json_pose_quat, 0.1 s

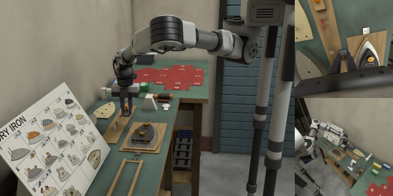R 683 -9 874, 1 0 -100, -100 -4 -1, 19. Base. Camera 361 1178 1399, 18 -92 -36, -98 -18 -3
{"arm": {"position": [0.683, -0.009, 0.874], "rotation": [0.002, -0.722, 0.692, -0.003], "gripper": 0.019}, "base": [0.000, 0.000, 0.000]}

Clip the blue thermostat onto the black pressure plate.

{"arm": {"position": [0.644, 0.028, 0.879], "rotation": [-0.001, -0.714, 0.700, 0.000], "gripper": 0.008}}
